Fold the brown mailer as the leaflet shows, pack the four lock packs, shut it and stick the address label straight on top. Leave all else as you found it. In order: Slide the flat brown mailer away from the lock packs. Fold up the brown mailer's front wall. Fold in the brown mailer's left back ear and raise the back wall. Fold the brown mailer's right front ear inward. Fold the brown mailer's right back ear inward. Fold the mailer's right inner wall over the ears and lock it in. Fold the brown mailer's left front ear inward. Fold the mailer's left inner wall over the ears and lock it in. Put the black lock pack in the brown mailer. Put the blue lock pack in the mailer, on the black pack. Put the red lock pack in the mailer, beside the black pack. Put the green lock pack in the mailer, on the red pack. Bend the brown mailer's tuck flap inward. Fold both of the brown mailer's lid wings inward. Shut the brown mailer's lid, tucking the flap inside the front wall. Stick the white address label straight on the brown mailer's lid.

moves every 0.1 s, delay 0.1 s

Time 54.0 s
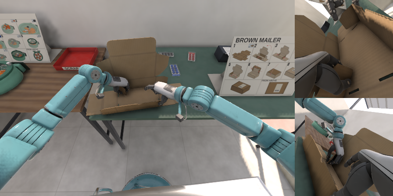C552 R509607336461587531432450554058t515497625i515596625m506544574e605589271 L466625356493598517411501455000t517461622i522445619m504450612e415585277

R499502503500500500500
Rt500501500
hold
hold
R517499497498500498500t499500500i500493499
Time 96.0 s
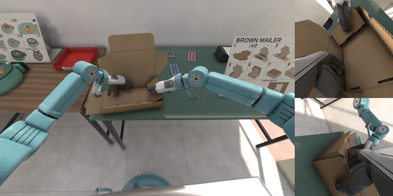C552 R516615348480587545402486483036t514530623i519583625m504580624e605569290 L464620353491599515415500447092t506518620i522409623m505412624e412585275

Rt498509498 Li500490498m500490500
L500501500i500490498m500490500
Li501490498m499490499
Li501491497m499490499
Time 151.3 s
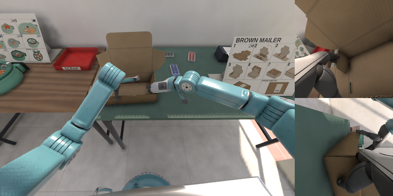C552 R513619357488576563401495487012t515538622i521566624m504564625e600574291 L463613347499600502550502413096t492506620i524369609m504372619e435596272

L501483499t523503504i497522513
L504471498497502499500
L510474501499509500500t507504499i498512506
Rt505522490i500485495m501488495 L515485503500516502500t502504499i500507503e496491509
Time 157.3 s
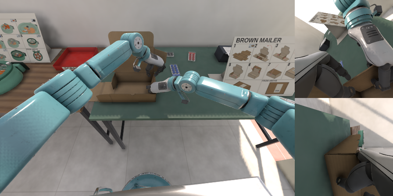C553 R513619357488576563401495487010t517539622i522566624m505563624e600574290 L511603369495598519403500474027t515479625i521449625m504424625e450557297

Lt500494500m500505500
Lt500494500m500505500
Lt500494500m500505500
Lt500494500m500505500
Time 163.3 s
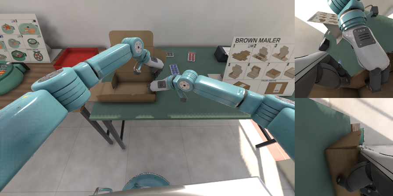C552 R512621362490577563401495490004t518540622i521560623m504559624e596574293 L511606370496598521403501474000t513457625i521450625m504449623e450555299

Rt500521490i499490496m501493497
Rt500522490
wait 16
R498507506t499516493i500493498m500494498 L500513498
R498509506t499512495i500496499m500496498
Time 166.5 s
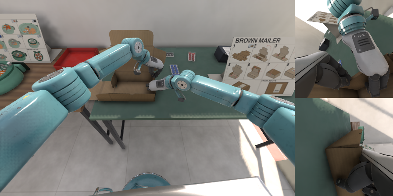C552 R511622363490578562401494492009t515536623i521562624m504559624e595575294 L511607370496598521403501474000t512457625i521450625m504448624e450555299

Li500506497
Rt501514495i500495498m500497499 Lt504488496i499507497
R501515502t503523490i500489496m500494498 Lt504487496i499508497
R501515502t503526488i500488495m500493497 Lt504486495m500502500
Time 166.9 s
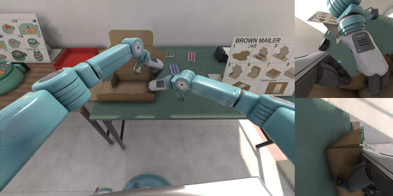C552 R511622363490578562400494492005t515538623i521558622m504557624e595575294 L511607370496598521403501474000t512457624i521450625m504448624e450555299

R500516502t503526488i500490496m501493497 Lt505485494i499509496
R500516502i499491497
Lt505483494i499510496m501503499
Lt505483493i500511495
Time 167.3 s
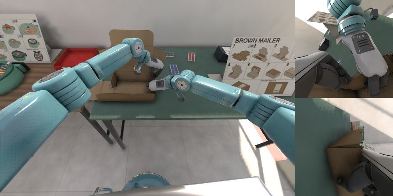C552 R511622363491578562400494492004t515538623i520557622m505557623e595575294 L512607370496598521403501474000t512456624i520450625m504448624e450555299

Lt505482493i500512495
Lt505481492i499512494m500504498
Lt505480491
Lt505480491i498512494
Lt506479491i498514494m501505498
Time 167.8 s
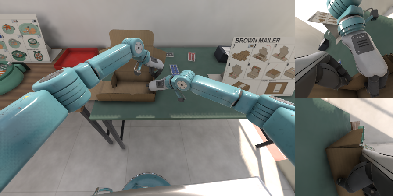C552 R511622363491578562400494492004t515538623i520557623m505557624e595575294 L512607370496598520403501474000t511455623i521451625m504448624e450555299

Lt506478490
Lt504476489i494512494m500505498
hold
Lt506475488i495513493m500506497
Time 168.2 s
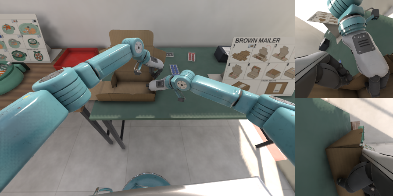C552 R511622363491578562400494492004t515538623i520557623m505557623e595575294 L512607370496598520403501474000t512455624i523453624m504448624e450555299

Lt507474488i496515493
Lt508473487i498516492m501507497
Lt508472486i498517491
Li498518490
Lt508471485m501508496
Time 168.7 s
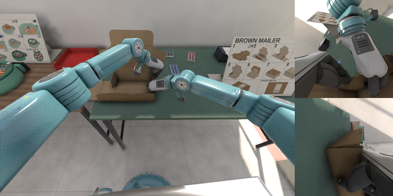C552 R511622363491578562400494492004t515538623i520557623m505557624e595575294 L512607370496598520403501474000t511455624i521452625m504448624e450555299

hold
R501517502 L498512501
R501518502 L498513501
R501519501 L498515501e500502500
R501521501 Le500501500
R500522501 L497517502
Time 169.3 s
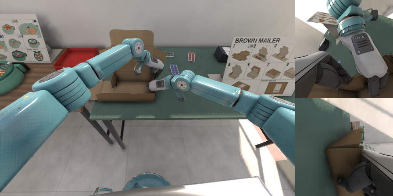C552 R511622363490578562400494492004t515538623i520557623m505557624e595575294 L512607370496598521403501475000t511455624i521452625m504448624e450555299

L497518502
R500523501
hold
hold
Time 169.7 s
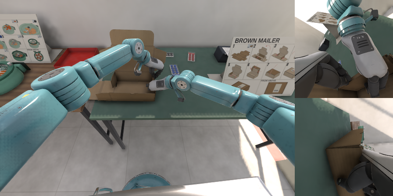C552 R511623364490578562400494492004t514538623i520557623m505557624e595575294 L512607370496598521403502475000t511455624i521452625m504448624e450554300

hold
hold
R501517501 L498507501
R500512501 L498497501e496493502
R500507501 L500486501e495486503
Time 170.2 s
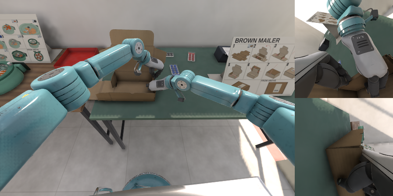C552 R511622363490578562400494492003t514538623i520557623m505557624e595575294 L512607369495598520403501474000t511455624i521452625m504448624e449553299

R501503501 L502478501e496482503
R501502501 L501486500t507474486i498515492
L500495500
L500500500
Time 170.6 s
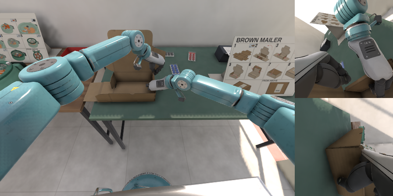C553 R511622362491578562400495492004t515539622i520558623m505558624e595575293 L512600369495598519403500474000t512452623i521454624m504447624e448548299

hold
R501503501 Li497515492
Lt506478488i497513493m501508496
Lt504485493i499508496m500505498
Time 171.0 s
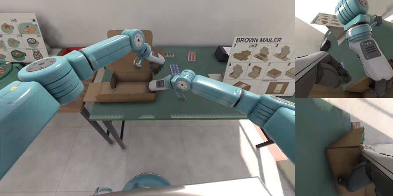C553 R511622362491577563401495491004t515540622i520558623m505558624e596575293 L512600369495598519403500474000t512451622i522454624m504447625e448548299

L500502501t503493497i500503499m500502500
Lt501501500i500497502m499499501
L500502500t501502500
Rt503524489i500489495m500491496
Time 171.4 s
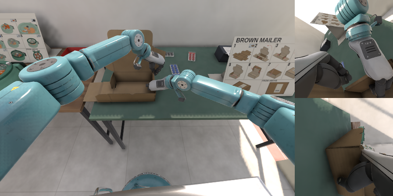C553 R511622362491577563401495491004t515540622i520558623m505558624e595575293 L512600369495598519403500475000t512453623i523452625m503445626e448548299

Lt501501500
hold
Lt501502500i501496501m500501499
Lt500514503i502484504m501506493
Lt499528504i499462504m502513476
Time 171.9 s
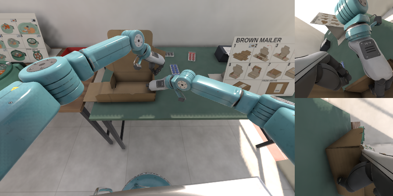C553 R511622362491577563401495491004t515540623i521558623m505558624e596575293 L512600369495598519403500474000t512455622i523451625m503446625e448548299

Lt498542502i496453499m502510461
Lt502542499i495465497m501503461
Lt503530497i496480496m501499477
Lt503517497i496487496
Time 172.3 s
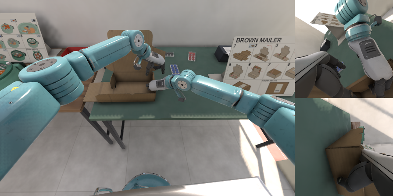C553 R511622362491577563401495491004t515540623i521558623m505558624e595575293 L512600369495598519403500474056t512501626i520403627m505457581e448548299

Lt502508497m500499496
Lt501504499
hold
R502503499 L491499496500499499500t500491501i499505501
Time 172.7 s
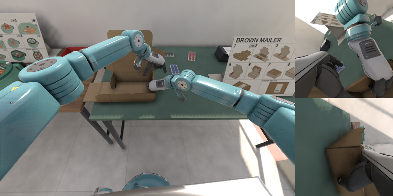C553 R511622362491577562401495491004t515540623i521558623m505558624e595575293 L512600369495598519403500474073t514513623i517394624m506456575e448548299

R504503496502499500500 L476497487500497496500t501484502i499511502m501501500
R506503494502498500500 L462495479499496493500t501485499i499511501
R506503492 L456495474498496492500t500489494i499512496e430503488
R508504492501498500500 L454497472498495492500t500490487i500511491e434503482
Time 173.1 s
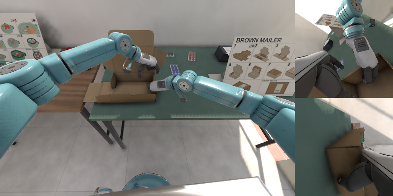C553 R513621361490577563401495490004t515540623i521559623m505558624e597575292 L501598363501598519405507470050t515496624i515406625m506457575e432550298

R508504491 L453499472498495492500t500490484i500512484e438504476
R507503491501498500500 L452499473497495492500t501490488i501511486
R507503492501497500500 L452499474497495492500t500494494i500505492
R507503492 L452500475498495492500t500497498i500503497
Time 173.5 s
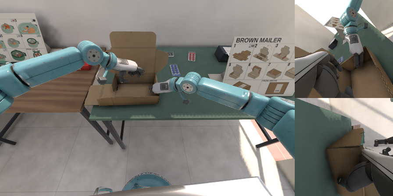C553 R515622357488577562401495488004t515540623i521559623m505558624e601574290 L482597351511598517409516463028t516483607i516423609m507457575e405551289

R508503492501498500500 L451501477498495492500t500497499i500500499
R507503491501498500500 L450504480498494492500t501495499i501502499m500500498
R508503492501498500500 L449508485498494492500t500499500i500500501m499500500e468504461
R507503492501498500500t502523489 L448512490498495492500t500499500i500503500m500500499
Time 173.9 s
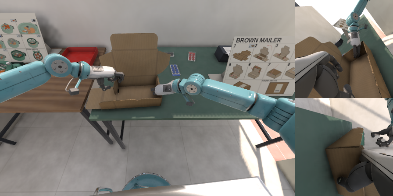C553 R518622354487577562401495485004t515540623i521559623m505558624e604573288 L462598342521596517415526455023t516479606i517425607m507457574e386554273

L448514494498495492500t500503500i499500500m500500501
R502504498 L454513496498496493500t500502500i500501500
R501506499 L473508498499497496500t500501500
R501508499
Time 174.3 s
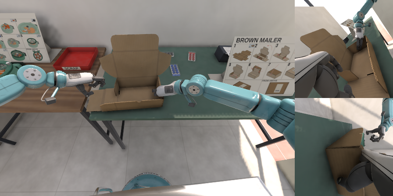C552 R519622353486577562401495484004t515540623i521559623m505558624e606572287 L442603339530594516421534449025t516481606i516426608m506457574e377557257

R501510499
R501512499 L500500501
R501514499
R501516499t504524488i500490496m500492496
